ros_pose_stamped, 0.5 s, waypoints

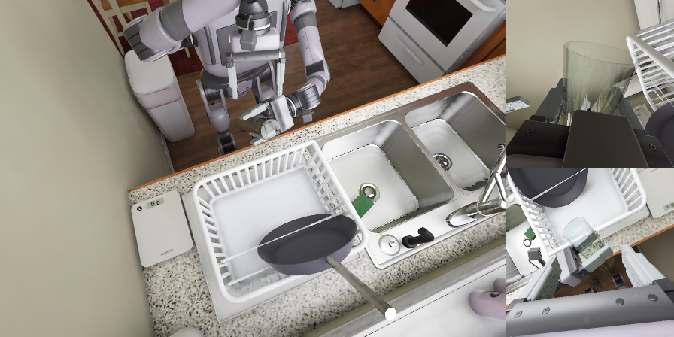R 497 -129 1276, 35 -12 -93, -34 -94 -1, 94. L 514 -157 1152, 16 -99 2, 66 9 -75, 68. Camera 858 -296 1711, -38 16 -91, 42 91 -2
right_pose: {position: {x: 0.4965, y: -0.1290, z: 1.2762}, orientation: {x: 0.967, y: -0.169, z: 0.187, w: 0.030}}
right_gripper: {position: 0.0940}
left_pose: {position: {x: 0.5138, y: -0.1573, z: 1.1521}, orientation: {x: 0.194, y: 0.671, z: -0.646, w: 0.309}}
left_gripper: {position: 0.0675}

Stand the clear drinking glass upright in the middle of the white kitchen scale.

right_pose: {position: {x: 0.4965, y: -0.1289, z: 1.2759}, orientation: {x: 0.967, y: -0.169, z: 0.188, w: 0.030}}
left_pose: {position: {x: 0.5142, y: -0.1570, z: 1.1530}, orientation: {x: -0.178, y: 0.676, z: -0.711, w: -0.069}}
left_gripper: {position: 0.0590}
